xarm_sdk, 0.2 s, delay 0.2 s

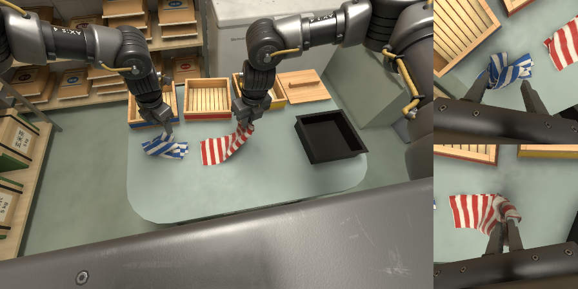R 485 -184 127, 0 0 -100, 24 -97 0, 10. L 531 100 122, 0 0 -100, -77 -64 0, 59. Camera 115 -12 683, 48 -9 -87, -18 -98 0
right.set_servo_cartesian([485.2, -184.2, 126.6, -179.9, -0.1, 14.0])
right.set_gripper_position(79)
left.set_servo_cartesian([530.8, 99.5, 122.0, -180.0, -0.1, -50.0])
left.set_gripper_position(459)

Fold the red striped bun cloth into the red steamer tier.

right.set_servo_cartesian([492.6, -173.0, 170.4, -180.2, -0.8, 15.0])
right.set_gripper_position(39)
left.set_servo_cartesian([530.7, 99.9, 122.0, -180.0, -0.1, -50.0])
